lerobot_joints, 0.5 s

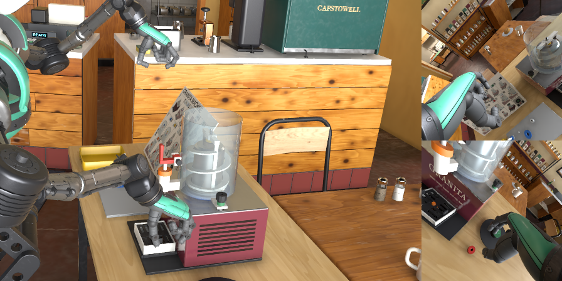R joints 36 78 -61 128 -146 50 -124, 405 -242 149, 1 1 -100, 99 16 1, 42, tips 15 18 125, 24 75 126, 7 76 126, -10 40 66, -21 39 59. L joints 56 54 -24 116 63 -98 28, 477 247 421, -1 0 -100, -98 18 0, 29, tips 16 -16 107, 16 -78 108, 6 -44 74, -10 -40 66, -22 -39 60. Torso joints 334. Base. Camera 117 -1238 790, 32 88 -36, 95 -32 8
{"right_j1.pos": 35.8, "right_j2.pos": 78.3, "right_j3.pos": -60.5, "right_j4.pos": 128.5, "right_j5.pos": -145.8, "right_j6.pos": 50.1, "right_j7.pos": -124.3, "right_grip.pos": 44, "right_thumb_x.pos": 14.6, "right_thumb_y.pos": 17.9, "right_thumb_z.pos": 124.5, "right_index_x.pos": 24.2, "right_index_y.pos": 75.1, "right_index_z.pos": 125.5, "right_middle_x.pos": 6.5, "right_middle_y.pos": 75.6, "right_middle_z.pos": 125.8, "right_ring_x.pos": -9.9, "right_ring_y.pos": 40.0, "right_ring_z.pos": 65.9, "right_little_x.pos": -21.3, "right_little_y.pos": 39.2, "right_little_z.pos": 59.2, "left_j1.pos": 56.0, "left_j2.pos": 53.9, "left_j3.pos": -24.1, "left_j4.pos": 116.1, "left_j5.pos": 62.8, "left_j6.pos": -98.1, "left_j7.pos": 28.2, "left_grip.pos": 31, "left_thumb_x.pos": 15.8, "left_thumb_y.pos": -16.3, "left_thumb_z.pos": 106.9, "left_index_x.pos": 16.1, "left_index_y.pos": -77.7, "left_index_z.pos": 107.7, "left_middle_x.pos": 6.3, "left_middle_y.pos": -43.5, "left_middle_z.pos": 74.2, "left_ring_x.pos": -9.9, "left_ring_y.pos": -40.1, "left_ring_z.pos": 66.2, "left_little_x.pos": -21.7, "left_little_y.pos": -39.1, "left_little_z.pos": 59.6, "t1.pos": 334.0, "forward.pos": 0.0, "left.pos": 0.0, "turn_left.pos": 0.0}

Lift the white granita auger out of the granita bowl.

{"right_j1.pos": 49.0, "right_j2.pos": 77.0, "right_j3.pos": -50.2, "right_j4.pos": 133.4, "right_j5.pos": -125.9, "right_j6.pos": 68.1, "right_j7.pos": -129.5, "right_grip.pos": 44, "right_thumb_x.pos": 14.8, "right_thumb_y.pos": 17.3, "right_thumb_z.pos": 124.5, "right_index_x.pos": 24.2, "right_index_y.pos": 75.1, "right_index_z.pos": 125.5, "right_middle_x.pos": 6.5, "right_middle_y.pos": 75.7, "right_middle_z.pos": 125.7, "right_ring_x.pos": -10.0, "right_ring_y.pos": 40.1, "right_ring_z.pos": 65.6, "right_little_x.pos": -21.5, "right_little_y.pos": 39.6, "right_little_z.pos": 58.9, "left_j1.pos": 56.0, "left_j2.pos": 53.9, "left_j3.pos": -24.1, "left_j4.pos": 116.0, "left_j5.pos": 62.8, "left_j6.pos": -98.1, "left_j7.pos": 28.2, "left_grip.pos": 31, "left_thumb_x.pos": 15.8, "left_thumb_y.pos": -16.1, "left_thumb_z.pos": 106.9, "left_index_x.pos": 16.1, "left_index_y.pos": -77.8, "left_index_z.pos": 107.7, "left_middle_x.pos": 6.3, "left_middle_y.pos": -43.5, "left_middle_z.pos": 74.4, "left_ring_x.pos": -10.0, "left_ring_y.pos": -40.1, "left_ring_z.pos": 66.5, "left_little_x.pos": -21.3, "left_little_y.pos": -39.2, "left_little_z.pos": 60.0, "t1.pos": 334.0, "forward.pos": 0.0, "left.pos": 0.0, "turn_left.pos": 0.0}
